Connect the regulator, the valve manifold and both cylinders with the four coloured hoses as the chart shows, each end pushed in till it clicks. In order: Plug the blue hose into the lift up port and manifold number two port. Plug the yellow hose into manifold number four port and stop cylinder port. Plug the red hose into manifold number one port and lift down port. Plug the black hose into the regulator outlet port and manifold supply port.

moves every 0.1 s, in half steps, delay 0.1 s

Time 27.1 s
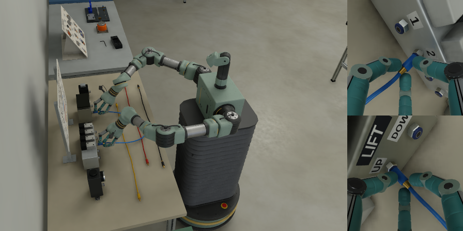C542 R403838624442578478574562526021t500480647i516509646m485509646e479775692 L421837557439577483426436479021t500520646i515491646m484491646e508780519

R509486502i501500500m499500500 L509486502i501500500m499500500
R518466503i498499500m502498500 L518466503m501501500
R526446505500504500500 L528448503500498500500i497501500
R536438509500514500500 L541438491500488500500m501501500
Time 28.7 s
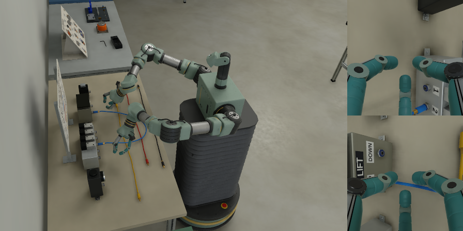C542 R417828631441577523572563472024t500479647i517510647m483510647e478762681 L445827532463577448456436437025t500520646i517490647m482490646e514765513

R524502512500552500500 L547500437498450501500
R524504510500552500500 L549502436498450501500
R524504510500552500500 L550504434500450500500
R526506511501552502500 L551506432500450500500
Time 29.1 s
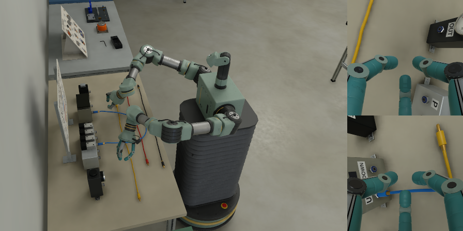C542 R421829634450577539561563452024t500479647i517510647m483510647e476761674 L453827522479577439475436428025t500520646i517490647m482490646e515764511

R526508511502552501500 L553510429500452500500
R527510513502552501500 L554512427500452500500
R527512515500552500500 L555516422500450500500
R529516515500552500500 L558522419500450500500
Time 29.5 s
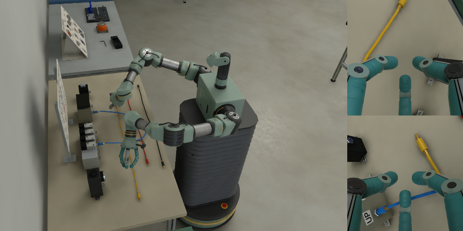C542 R425831636463577552545564437024t500479647i517510647m483510647e475762667 L461829510496577436496436423025t500520646i517490647m482490646e517764507

R530520517500550500500 L560526419500452500500
R527520515500544500500 L556526424500458500500
R522516512501536502500 L547524437500466500500
R515510508 L532516460499478498500
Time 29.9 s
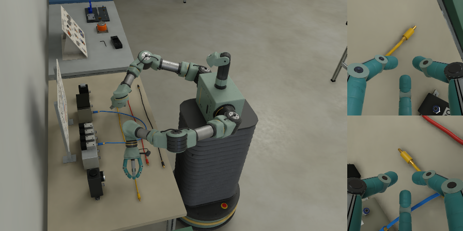C542 R430834638478577560526564428024t500479647i517510647m483510647e474764662 L470834497512577437515436425025t500520646i517490647m482490646e521767500

R510504506500512500500
L509500493
L504498499500498500500
R502498501
